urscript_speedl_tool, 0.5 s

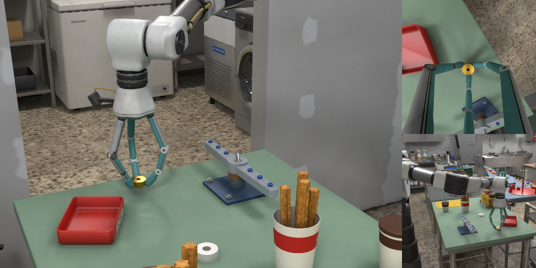R -136 494 1038, 0 100 0, 67 0 74, 25, tips 0 -20 199, 15 9 199, -17 9 199. Base. Camera 522, 0 36 93, 100 1 0

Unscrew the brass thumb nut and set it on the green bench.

speedl(in_tool([-0.001, 0.001, 0.017, -0.01, -0.01, 0.00]), a=5)
rq_move(240)
set_thumb([0.000, -0.006, 0.001])
set_index([0.007, 0.002, 0.004])
set_middle([-0.007, 0.005, 0.004])
set_base([0.000, 0.000, 0.000])
